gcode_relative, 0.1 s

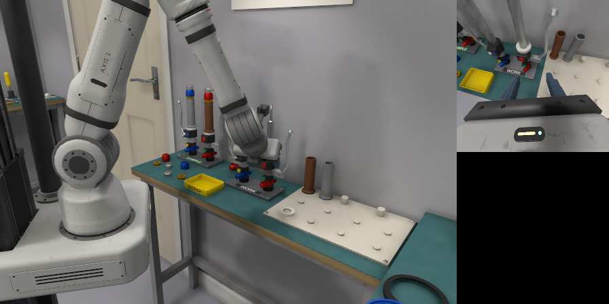R 491 103 149, 43 62 -66, 83 -56 2, 55. Camera 223 -719 499, 18 92 -35, 98 -20 0

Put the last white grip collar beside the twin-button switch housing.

G91 G1 X9.5 Y-12.4 Z-16.7 A-0.2 B0.6 C0.9 S55.4
